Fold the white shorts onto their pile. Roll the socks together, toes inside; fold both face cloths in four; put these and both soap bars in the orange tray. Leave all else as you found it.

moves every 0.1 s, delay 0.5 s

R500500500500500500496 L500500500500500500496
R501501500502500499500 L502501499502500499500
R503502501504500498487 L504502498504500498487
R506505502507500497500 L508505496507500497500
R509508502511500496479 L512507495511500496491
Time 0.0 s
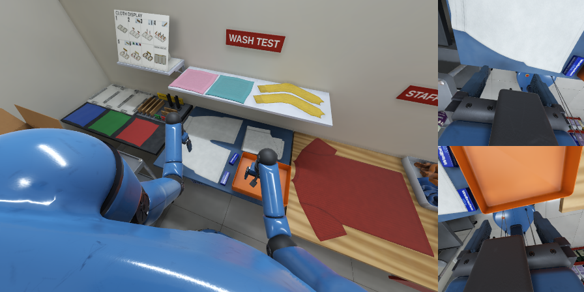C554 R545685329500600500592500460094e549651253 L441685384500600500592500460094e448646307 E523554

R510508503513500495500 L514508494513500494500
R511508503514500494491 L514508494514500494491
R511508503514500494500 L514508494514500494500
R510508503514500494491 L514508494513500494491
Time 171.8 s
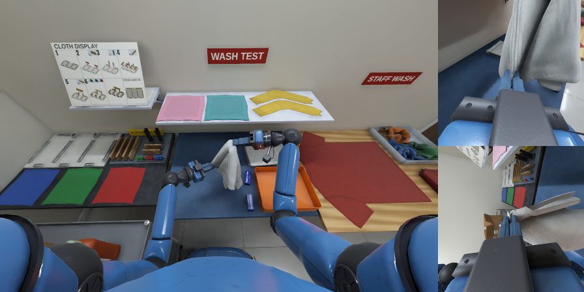C550 R513626360409536519540587529004e556649282 L489668357578534553551517415007e442657246 E500550

L487493499502496508500
L484491499503495510500
L482489499503494511500
L482487500503493512500
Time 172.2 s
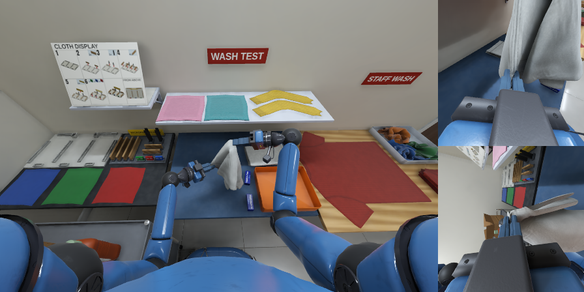C550 R513626360409536519540587529004e556649282 L489668357578534553551517416007e442657246 E500550

L484486501503493512500
L485484500503494512500
L486482500503494512500
L487481501503493512500
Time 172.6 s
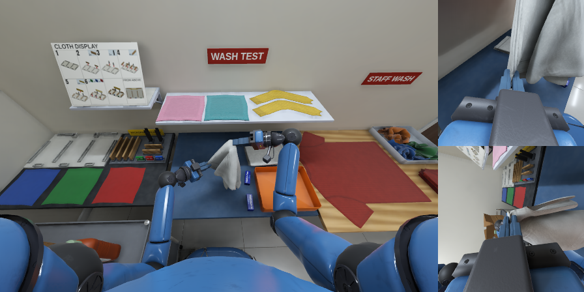C550 R513626360409536519540587529004e556649282 L483664357569541560554527420007e442657244 E500550

L488480501504493512500
L489478502506494512500
L491475502507495511500
L491473502507495511500
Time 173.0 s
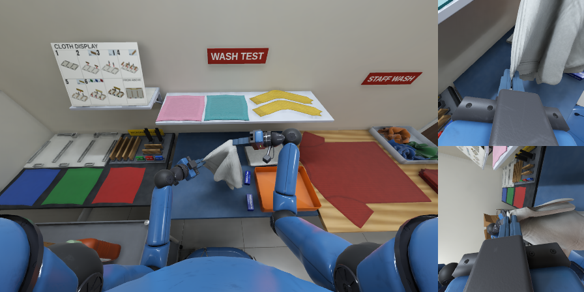C550 R513626360409535519540587529004e556649282 L476658357554550568555541427007e442657243 E500550

L492471502507494511500
L493470503507494511500
L493470503506495511500
R500500500500500500533 L495471503506495510500
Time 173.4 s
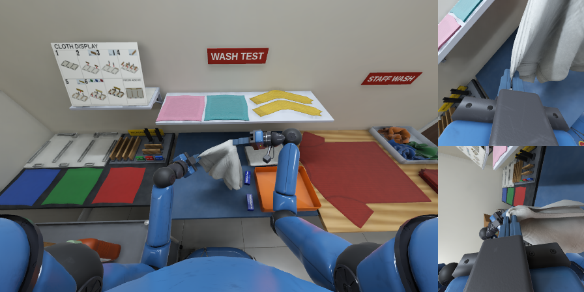C550 R513626360408535519540587529004e556649282 L470648358537553576553556436007e442657244 E500550

L497477502505496508500
L498483501503498505500
R500499499 L498490500502499503500
hold
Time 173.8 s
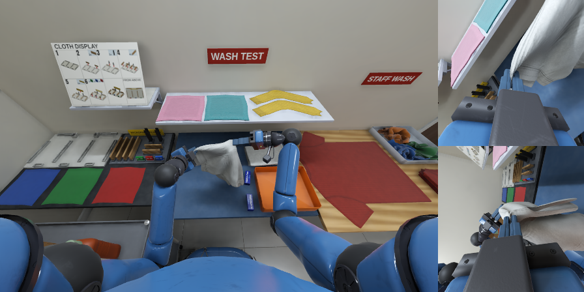C550 R513626360408535519540587529004e556649282 L467636359522549584547570447007e442657248 E500550

hold
L500499500
hold
hold
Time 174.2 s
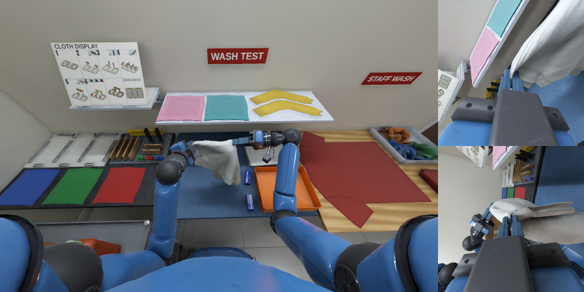C550 R513626360409536519540587529015e556649282 L465626360513546588542578454007e444657254 E500550

hold
hold
hold
R501500500498502501503 L500497500
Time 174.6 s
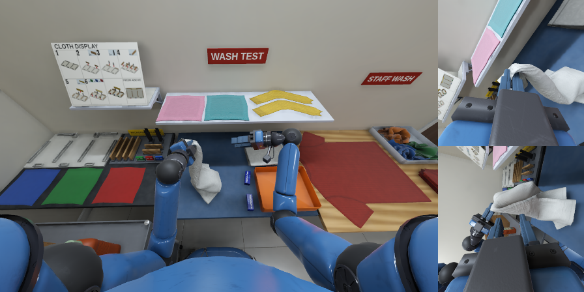C550 R513626360409535519540587529037e556649282 L465626360512545588541579454007e444657254 E500550

R502500500496504502509 L500495501501499500500
R504500499494505503500 L501493502502499501500
R506501499492506503516 L502491503
R507503499491508504500 L503489503502499501500
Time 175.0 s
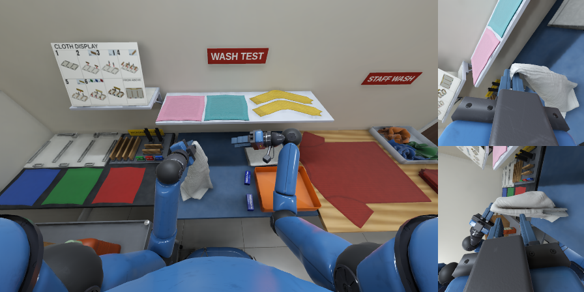C550 R513626360408535519540587529037e556649282 L465626360512546588541579454007e444657254 E500550

R508504498490509504506 L503489503502499502500
R509505497490509504500 L503488502502500502500
R509506497490509505506 L503487501502499501500
R509507497491508505500 L504488500502499501500
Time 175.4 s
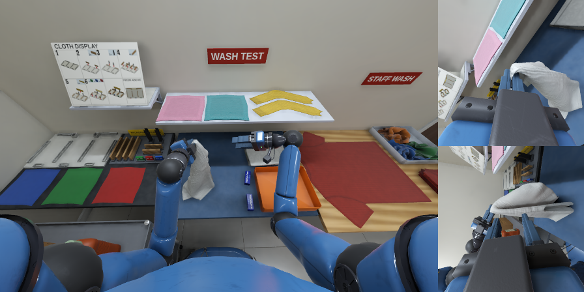C550 R514626360409534522538590520053e556649281 L466624361511544589541580455007e445657256 E500550

R510509496492507504500 L504487500503499501500
R511512494495504502500 L505487500503499502500
R512516491 L505487500504499502500
R513521489 L506486500504499501500
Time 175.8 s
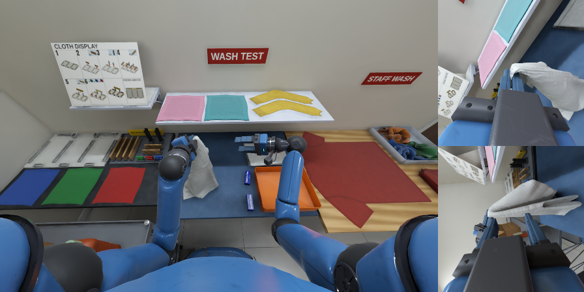C550 R518629359410532530534594501065e556651276 L467619362509542590539582458007e446656260 E500550

R514525488500500500500 L506486500504498501500
R514527487 L506487499504498502500
R513527487 L507488499503499502500
R510523489 L506489499503499501500
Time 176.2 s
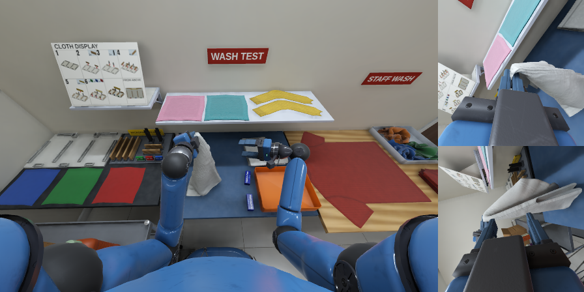C550 R522632357411531534529595489065e556653270 L469615363507540592538584461007e449655263 E500550

R508516492 L504492499
R504508496
hold
hold
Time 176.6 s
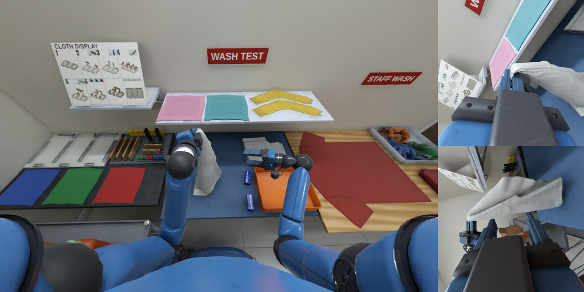C550 R528645351411531534529595489065e556655262 L472609363503534594536587467007e451654266 E500550

hold
hold
hold
hold
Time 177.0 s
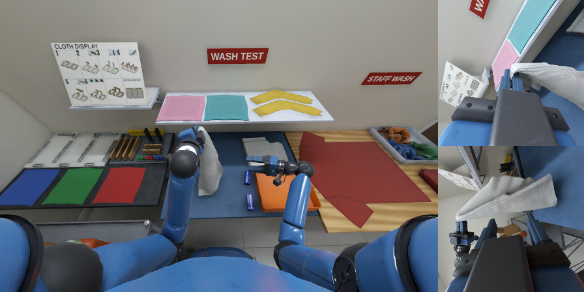C550 R531651349411531534529595489065e555656258 L473606362502532595536588469007e453654267 E500550

L500499500
hold
hold
hold
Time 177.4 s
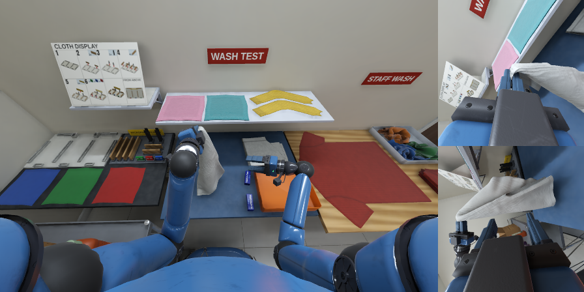C550 R531651349411531534529595489065e555656258 L473606362502532595536588469007e453654267 E500550

hold
hold
hold
hold
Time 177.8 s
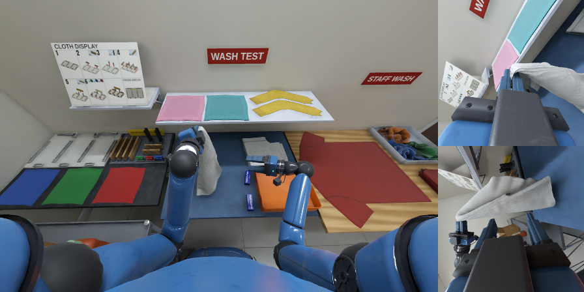C550 R531651349411531534529595489065e555656258 L473606363502532595536588469007e453654267 E500550

hold
hold
hold
hold
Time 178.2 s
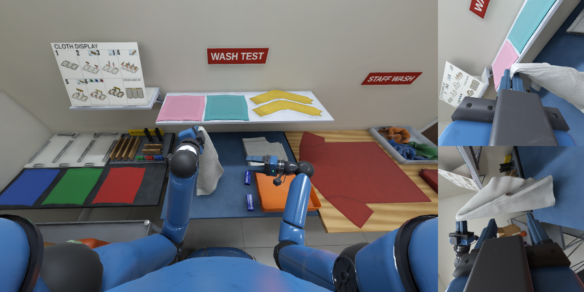C550 R531651349411531534529595489065e555656258 L473606363502532595536588469007e453654267 E500550

hold
hold
hold
hold
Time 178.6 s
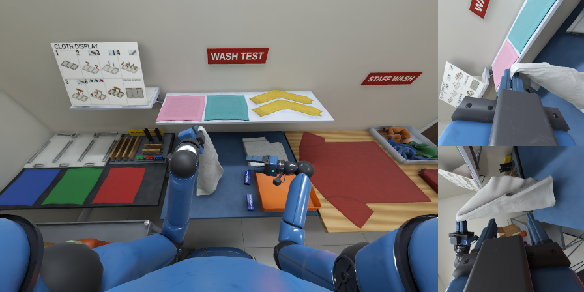C550 R531651349411531534529595489065e555656258 L473606363502532595536588469007e453654267 E500550

hold
hold
hold
hold
hold
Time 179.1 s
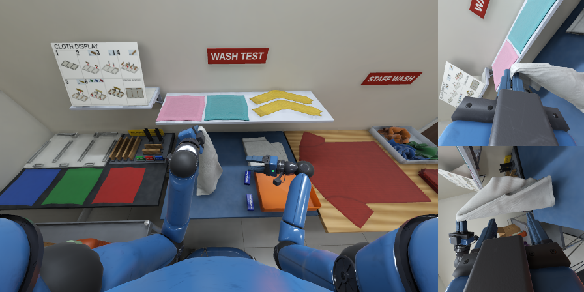C550 R531651349411531534529595489065e555656258 L473606363502532595536588469007e453654267 E500550

hold
hold
hold
hold
hold
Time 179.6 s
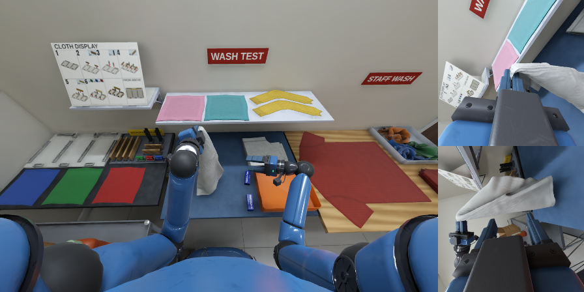C550 R531651349411531534529595489065e555656258 L473606363502532595536588469007e453654267 E500550

hold
L500499499500499497500
L500499499499498493500
L501499500498497489500
L502500500497496486500
L502500499497495485500
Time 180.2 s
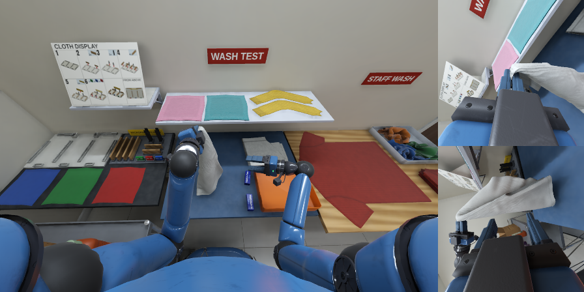C550 R531651349411531534529595489065e555656258 L473606363502532595536588469007e453654267 E500550

L501499499497495484500
R500499499 L501499499496495483500
L502499499496495482500
L502499500497495483500
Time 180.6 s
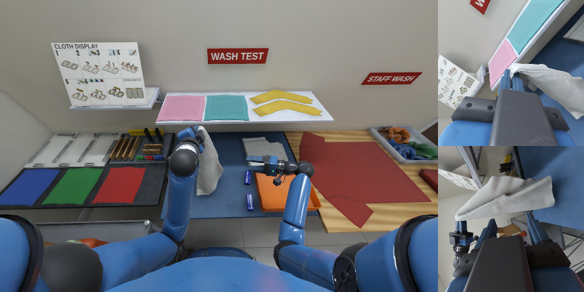C550 R531651349411531534529595489065e555656258 L474606363503535594548582468007e453653269 E500550

L501498500497495483500
L501498500496495483500
L502499499496495483500
L502499499496495483500
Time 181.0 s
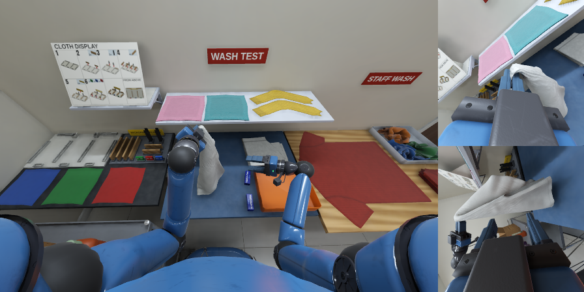C550 R531651349411531534529595489065e555656258 L474606362505539592569565468007e454652272 E500550

L502498499496496482500
L501497499496496482500
L501497499496495483500
L502497500496495483500
